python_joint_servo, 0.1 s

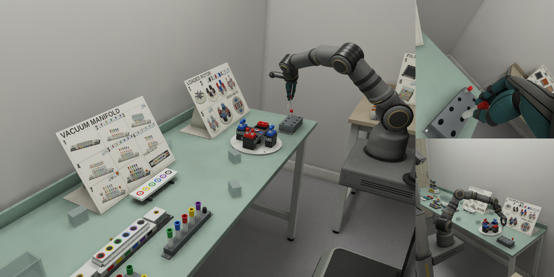R joints -22 40 -51 85 -6 54 75, 517 -212 972, 1 0 -100, 1 -100 0, 6, tips 13 28 104, 20 46 106, 6 47 105. Torso joints 531. Base. Camera 2 1340 1523, 48 -76 -43, -85 -53 -1
arm.servo_j([-0.382, 0.695, -0.884, 1.491, -0.111, 0.937, 1.313])
arm.gripper.move(0.006)
arm.move_thumb(0.013, 0.028, 0.104)
arm.move_index(0.020, 0.046, 0.106)
arm.move_middle(0.006, 0.047, 0.105)
torso.move(0.531)
base.move(0.000, 0.000, 0.000)

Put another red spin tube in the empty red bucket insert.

arm.servo_j([-0.496, 0.758, -0.860, 1.361, -0.099, 1.099, 1.436])
arm.gripper.move(0.000)
arm.move_thumb(0.014, 0.035, 0.103)
arm.move_index(0.019, 0.043, 0.105)
arm.move_middle(0.006, 0.044, 0.104)
